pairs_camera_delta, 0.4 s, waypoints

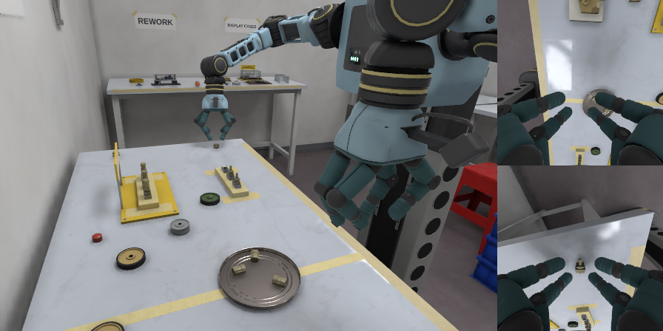R -109 -98 1001, 0 99 16, 99 -3 15, 34, tips 19 -25 110, 19 25 110, -19 20 131, -19 -20 131. L 130 62 342, -3 92 40, -92 13 -38, 34, tips 19 25 110, 19 -25 109, -19 -20 131, -19 20 131. Base. Camera 343, 4 -92 -40

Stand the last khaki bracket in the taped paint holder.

R: position x=-1 y=+17 z=+8 rotation rx=+0.0 ry=+0.0 rz=+0.1 grip=-1 thumb thumb_x=+0 thumb_y=+0 thumb_z=+0 index index_x=+0 index_y=+0 index_z=+0 middle middle_x=+0 middle_y=+1 middle_z=+0 ring ring_x=+0 ring_y=+0 ring_z=+0 | L: position x=+0 y=+0 z=+0 grip=+1 thumb thumb_x=+0 thumb_y=+0 thumb_z=+0 index index_x=+0 index_y=+0 index_z=+0 middle middle_x=+0 middle_y=+0 middle_z=+0 ring ring_x=+0 ring_y=+0 ring_z=+0 | base forward=+0 left=+0 turn_left=+0.0
